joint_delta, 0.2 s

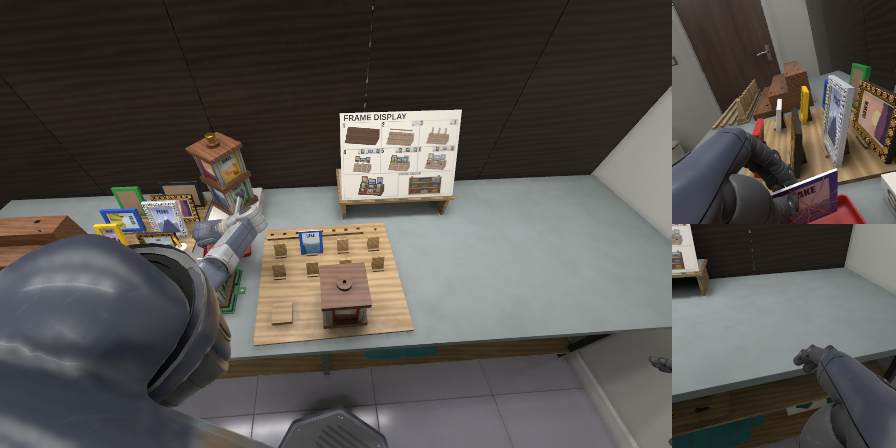R joints 69 58 -66 33 106 -71 -44, 503 -484 146, -2 58 -81, 100 3 0, 96, tips 15 -31 112, 21 124 112, 4 125 113, -13 125 109, -29 121 88. L joints 68 40 -64 49 -25 -83 132, 359 680 103, 7 52 -85, 68 -65 -34, 0, tips 15 -40 125, 23 -54 125, 7 -53 126, -10 -43 56, -22 -42 51. Torso joints 718. Base. Head 30 48. Camera 101 39 777, 57 33 -75, 50 -87 0

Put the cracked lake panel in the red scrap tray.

Rt500500500i500501500m500500500r500500500l500499500 L481498504469499515521500t500502500i500499499m501498500r500501499l500500500 B500500500
